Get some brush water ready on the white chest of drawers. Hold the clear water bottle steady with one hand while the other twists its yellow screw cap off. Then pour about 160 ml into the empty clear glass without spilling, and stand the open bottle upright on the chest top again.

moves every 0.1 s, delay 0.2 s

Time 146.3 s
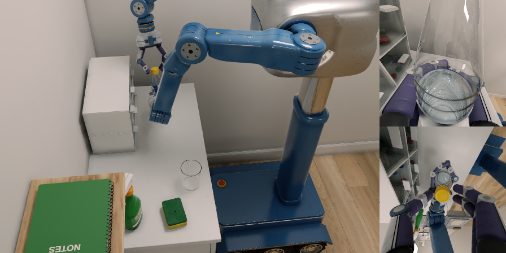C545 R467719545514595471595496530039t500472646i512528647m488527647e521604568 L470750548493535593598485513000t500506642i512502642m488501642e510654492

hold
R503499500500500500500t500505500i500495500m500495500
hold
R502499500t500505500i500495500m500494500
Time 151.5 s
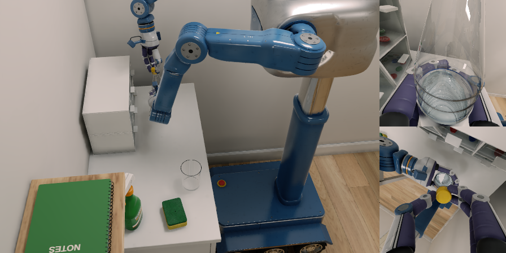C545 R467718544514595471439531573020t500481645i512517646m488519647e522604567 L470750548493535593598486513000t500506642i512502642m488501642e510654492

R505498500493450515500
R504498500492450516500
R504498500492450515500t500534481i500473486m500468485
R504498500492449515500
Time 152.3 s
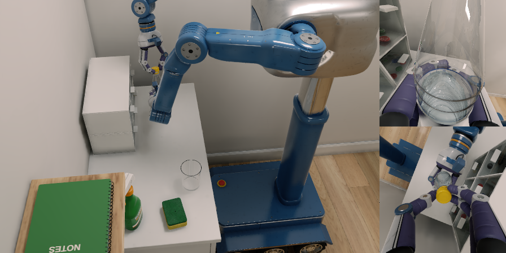C545 R468718545514595472421493439020t500481645i512517646m488520647e522603567 L470750549493535593598486513000t500506642i512502642m488501642e510654492

R503498501492448516500
R503498500492448516500
R502498500492449515500
R502498500493449515500
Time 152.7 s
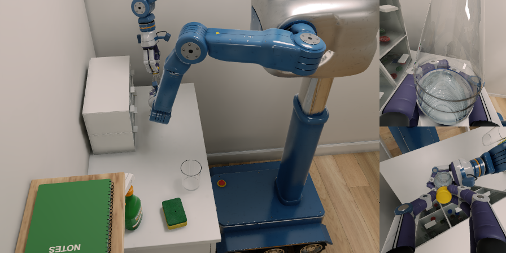C545 R468718546513595471487473405020t500481645i512517646m488519647e522603567 L470750549493535593598486513000t500506642i512502642m488501642e510654492

R502498500493453514500
R502496500495469510500
R503494500
R503495500t500532483i500475488m500470486
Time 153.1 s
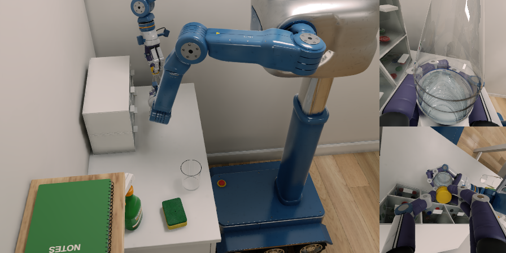C545 R467718546514595472552469421020t500481645i512517646m488519647e522603568 L470751549493535593598486513000t500506642i512502642m488501642e510654492

R503497500500500500500t500527487i500479491m500474489
Rt500525489i500481492m500476490
hold
hold
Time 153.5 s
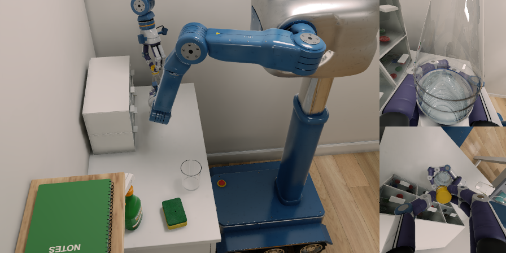C545 R467717546513595471567470432020t500481645i512517646m488519647e522603569 L470750549493535593598485513000t500506642i512502642m488501642e510654492

hold
R503495500
R502490502
R500483505
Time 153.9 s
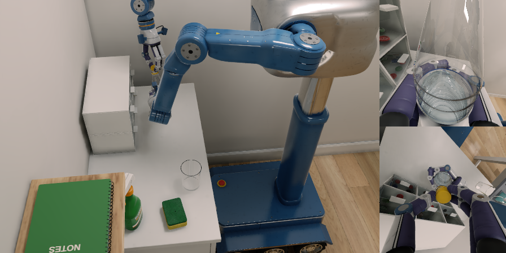C545 R467717546513595471567470432021t500480645i512517646m488519647e522603569 L470751549493535593598485513000t500506642i512502642m488501642e510654492

R498480509501500500500 L503497500
R497488517503501501500 L506497497501501501500
R496500524504503502500 L509496493503501501500i500517490
R496512525504503502500 L515495484505501502500
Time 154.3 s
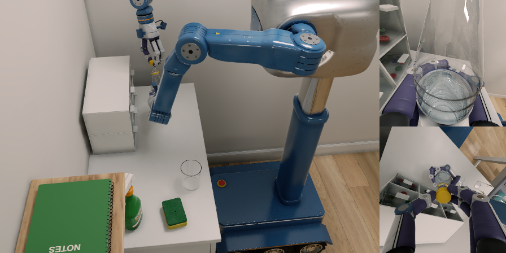C545 R466711549513595472567470432021t500480645i512517646m488519647e524600571 L470750548493535593598485513000t500506642i512502642m488501642e510654492

R497520521505503502500t500529485i500479490m500474488 L519494476507502504500
R499526516505503502500t500532483i500476489m500471486 L524493467507502505500
R500528510505503502500t500535480i500473487m500469484 L528491460506501505500
R502530505505503502500 L530490458503501505500
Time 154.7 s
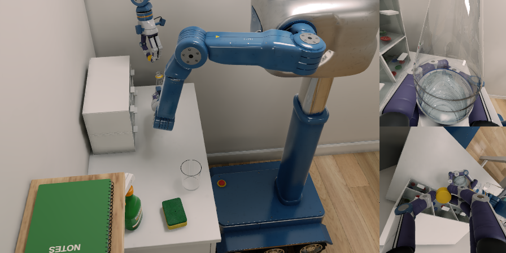C545 R463715559510597477565476428020t500480645i512517646m488519647e521601578 L475749542494528596599488510000t500506642i512502642m488501642e509655486

R503530503505503502500 L531490459500502505500
R504531501505503502500t500531484i500476489m500471487 L532491460498500503500
R503531500504503502500t500527487i500480491m500475489 L533493461497497500500
R503531499504503502500t500525489i500482492m500477490 L533496461499493497500
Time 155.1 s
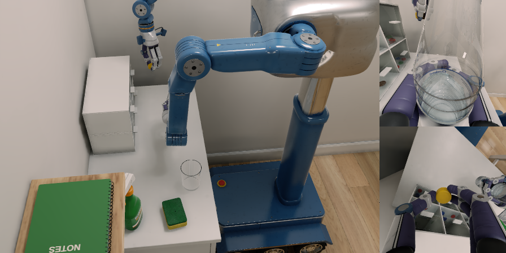C545 R463729563507598484562483423020t500481645i512516646m488519646e516607578 L486745524493522597599495509000t500506642i512502642m488501642e509652469

R504530499505503502500 L533498461501490494500
R504531499505503502500 L532501464503487492500
R504531498504503502500 L529503469503486491500
R504531499504503503500 L525504474503486490500
